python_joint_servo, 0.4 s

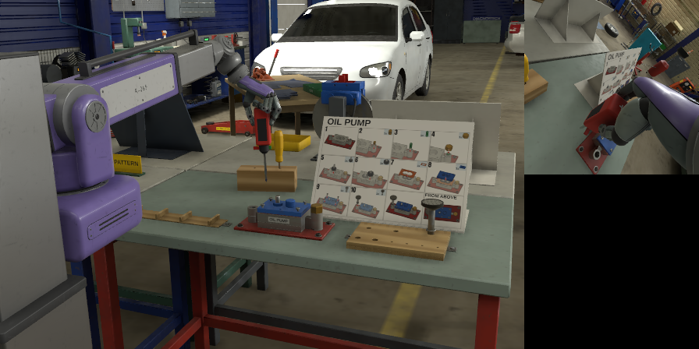R joints 4 96 167 -35 -83 70, 740 -145 270, 0 -1 -100, 28 -96 1, 36, tips 15 20 122, 23 71 123, 5 71 123, -8 29 64, -17 31 57. Torso joints 659. Base. Camera -799 -708 563, 90 34 -27, 34 -94 -3
arm.servo_j([0.063, 1.680, 0.167, -0.619, -1.449, 1.225])
arm.gripper.move(0.036)
arm.move_thumb(0.015, 0.020, 0.122)
arm.move_index(0.023, 0.071, 0.123)
arm.move_middle(0.005, 0.071, 0.123)
arm.move_ring(-0.008, 0.029, 0.064)
arm.move_little(-0.017, 0.031, 0.057)
torso.move(0.659)
base.move(0.000, 0.000, 0.000)

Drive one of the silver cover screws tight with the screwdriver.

arm.servo_j([0.088, 1.683, 0.159, -0.663, -1.632, 1.462])
arm.gripper.move(0.021)
arm.move_thumb(0.019, 0.059, 0.106)
arm.move_index(0.021, 0.049, 0.117)
arm.move_middle(0.005, 0.050, 0.115)
arm.move_ring(-0.008, 0.028, 0.064)
arm.move_little(-0.016, 0.030, 0.058)
